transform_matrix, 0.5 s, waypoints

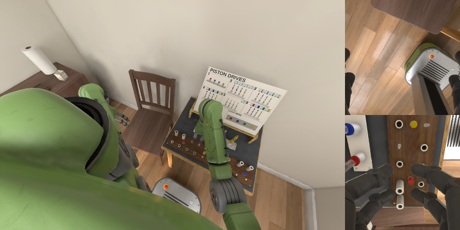R 432 38 162, 0 -1 -100, -100 -2 0, 21, tips 19 -19 147, 18 19 147, -18 18 147, -18 -18 147. L 259 504 185, 0 0 -100, 51 -86 0, 126, tips 18 74 147, 18 -74 147, -18 -74 147, -18 74 147. Base. Camera 94 35 828, 49 26 -84, 47 -88 0
right matrix: 0.021 -1.000 0.001 0.432 -1.000 -0.021 -0.005 0.038 0.005 -0.001 -1.000 0.162; gripper: 0.021; thumb: 0.019 -0.019 0.147; index: 0.018 0.019 0.147; middle: -0.018 0.018 0.147; ring: -0.018 -0.018 0.147
left matrix: 0.862 0.507 0.002 0.259 0.507 -0.862 0.000 0.504 0.002 0.001 -1.000 0.185; gripper: 0.126; thumb: 0.018 0.074 0.147; index: 0.018 -0.074 0.147; middle: -0.018 -0.074 0.147; ring: -0.018 0.074 0.147
base: 0.000 0.000 0.000

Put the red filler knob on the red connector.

right matrix: 0.704 -0.710 -0.001 0.397 -0.710 -0.704 0.000 0.123 -0.001 0.001 -1.000 0.089
left matrix: 0.867 0.499 0.000 0.259 0.499 -0.867 0.003 0.504 0.001 -0.003 -1.000 0.185
